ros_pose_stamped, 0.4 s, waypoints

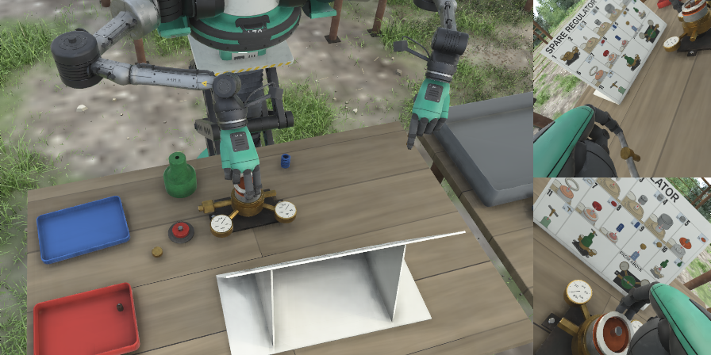R 529 -127 115, 0 0 -100, 100 1 0, 54, tips 15 9 124, 24 78 126, 6 78 125, -10 43 56, -22 42 51. L 504 288 142, -1 0 -100, -82 58 1, 43, tips 15 -8 125, 15 -85 125, 6 -45 63, -10 -43 56, -22 -42 51. Base. Camera 1217 -322 982, -61 21 -76, 29 96 4
right_pose: {position: {x: 0.5293, y: -0.1273, z: 0.1153}, orientation: {x: 0.705, y: 0.709, z: 0.002, w: 0.000}}
right_gripper: {position: 0.0538}
right_thumb: {thumb_x: 0.0152, thumb_y: 0.0094, thumb_z: 0.1241}
right_index: {index_x: 0.0240, index_y: 0.0785, index_z: 0.1255}
right_middle: {middle_x: 0.0063, middle_y: 0.0779, middle_z: 0.1251}
right_ring: {ring_x: -0.0101, ring_y: 0.0431, ring_z: 0.0557}
right_little: {little_x: -0.0220, little_y: 0.0418, little_z: 0.0507}
left_pose: {position: {x: 0.5044, y: 0.2884, z: 0.1417}, orientation: {x: 0.461, y: -0.887, z: -0.002, w: 0.004}}
left_gripper: {position: 0.0426}
left_thumb: {thumb_x: 0.0153, thumb_y: -0.0076, thumb_z: 0.1247}
left_index: {index_x: 0.0149, index_y: -0.0855, index_z: 0.1253}
left_middle: {middle_x: 0.0061, middle_y: -0.0448, middle_z: 0.0629}
left_ring: {ring_x: -0.0104, ring_y: -0.0434, ring_z: 0.0557}
left_little: {little_x: -0.0219, little_y: -0.0416, little_z: 0.0511}
base: {forward: 0.0000, left: 0.0000, turn_left: 0.000}

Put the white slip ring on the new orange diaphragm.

right_pose: {position: {x: 0.5299, y: -0.1253, z: 0.1073}, orientation: {x: 0.705, y: 0.709, z: 0.000, w: 0.002}}
right_gripper: {position: 0.0401}
right_thumb: {thumb_x: 0.0153, thumb_y: 0.0194, thumb_z: 0.1234}
right_index: {index_x: 0.0229, index_y: 0.0732, index_z: 0.1245}
right_middle: {middle_x: 0.0063, middle_y: 0.0733, middle_z: 0.1243}
right_ring: {ring_x: -0.0104, ring_y: 0.0425, ring_z: 0.0559}
right_little: {little_x: -0.0211, little_y: 0.0405, little_z: 0.0518}
left_pose: {position: {x: 0.5047, y: 0.2888, z: 0.1424}, orientation: {x: 0.461, y: -0.887, z: -0.002, w: 0.004}}
left_gripper: {position: 0.0275}
left_thumb: {thumb_x: 0.0160, thumb_y: -0.0206, thumb_z: 0.1244}
left_index: {index_x: 0.0161, index_y: -0.0729, index_z: 0.1245}
left_middle: {middle_x: 0.0061, middle_y: -0.0449, middle_z: 0.0628}
left_ring: {ring_x: -0.0106, ring_y: -0.0437, ring_z: 0.0554}
left_little: {little_x: -0.0212, little_y: -0.0409, little_z: 0.0513}
base: {forward: 0.0004, left: 0.0005, turn_left: 0.000}
